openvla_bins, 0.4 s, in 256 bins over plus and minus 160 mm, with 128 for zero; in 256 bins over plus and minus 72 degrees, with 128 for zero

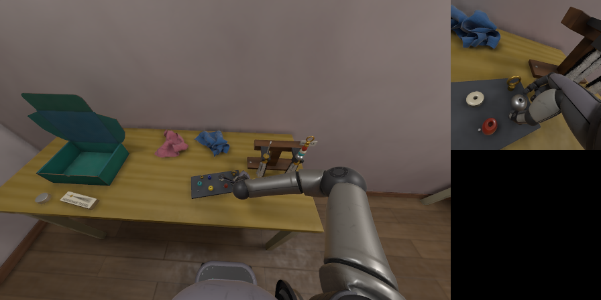R 55 149 749, -32 41 86, 62 -59 51, 27, tips 13 12 105, 12 66 105, 5 37 63, -9 34 55. Base. Camera 693, 0 -65 -76

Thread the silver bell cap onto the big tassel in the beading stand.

128 128 129 128 128 128 66 128 132 128 128 124 128 128 128 128 128 128 128 128 128 128
